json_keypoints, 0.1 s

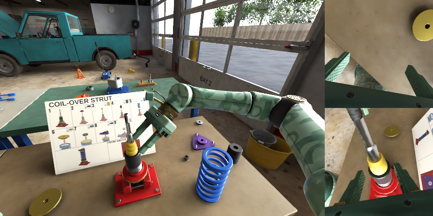R 531 -157 202, 3 79 -62, 100 -5 0, 57. L 502 239 138, 0 0 -100, 35 -94 0, 110. Base. Head -33 30. Camera 220 -48 513, 73 -47 -50, -54 -84 0
{"right": {"points": [526.9, -251.8, 275.5, 492.3, -155.7, 201.6, 569.7, -159.2, 201.4]}, "left": {"points": [501.1, 239.4, 257.7, 524.2, 178.1, 138.0, 478.8, 299.9, 137.4]}, "base": [0.0, 0.0, 0.000], "head": [-0.568, 0.518]}

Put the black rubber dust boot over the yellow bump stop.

{"right": {"points": [524.4, -299.8, 288.9, 486.3, -205.3, 213.3, 568.7, -208.3, 212.9]}, "left": {"points": [500.8, 239.1, 257.9, 523.9, 177.8, 138.1, 478.5, 299.6, 137.6]}}
